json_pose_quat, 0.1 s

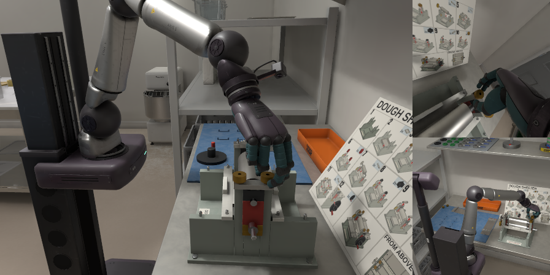R 512 -339 186, 0 0 -100, 53 -85 0, 29, tips 15 24 124, 24 69 126, 6 68 125, -10 40 66, -21 39 60. Base. Camera 450 -843 439, -9 94 -34, 100 8 -2
{"arm": {"position": [0.512, -0.339, 0.186], "rotation": [0.002, 0.961, 0.277, -0.002], "gripper": 0.029, "thumb": [0.015, 0.024, 0.124], "index": [0.024, 0.069, 0.126], "middle": [0.006, 0.068, 0.125], "ring": [-0.010, 0.040, 0.066], "little": [-0.021, 0.039, 0.060]}, "base": [0.000, 0.000, 0.000]}

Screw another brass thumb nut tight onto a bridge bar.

{"arm": {"rotation": [-0.002, 0.961, 0.277, 0.000], "gripper": 0.003, "thumb": [0.015, 0.034, 0.124], "index": [0.024, 0.057, 0.125], "middle": [0.006, 0.058, 0.125], "little": [-0.022, 0.039, 0.060]}}
